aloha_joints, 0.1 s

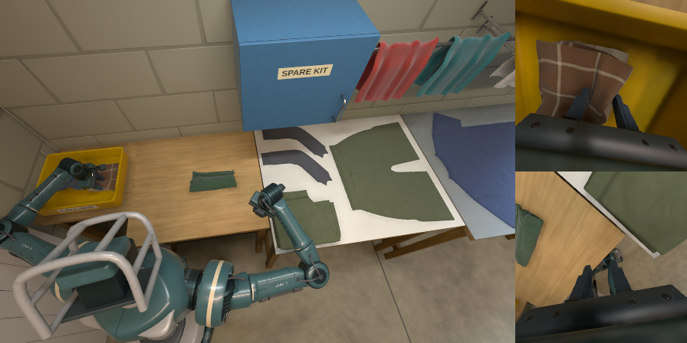R joints 59 71 -36 119 -80 108 -111, 365 -307 159, 2 17 -99, -37 -91 -16, 33. L joints 80 81 -85 93 85 -79 -61, 437 495 36, 11 4 -99, -95 -28 -12, 44. Torso joints 323. Base. Camera 42 -324 1080, 49 5 -87, 14 -99 2
[1.399, 1.415, -1.485, 1.631, 1.477, -1.386, -1.059, 0.40, 1.023, 1.232, -0.624, 2.085, -1.403, 1.889, -1.934, 0.30, 0.323, 0.000, 0.000, 0.000]

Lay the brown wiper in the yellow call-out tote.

[1.399, 1.424, -1.483, 1.645, 1.477, -1.388, -1.056, 0.43, 1.022, 1.232, -0.624, 2.086, -1.403, 1.888, -1.935, 0.30, 0.323, 0.000, 0.000, 0.000]
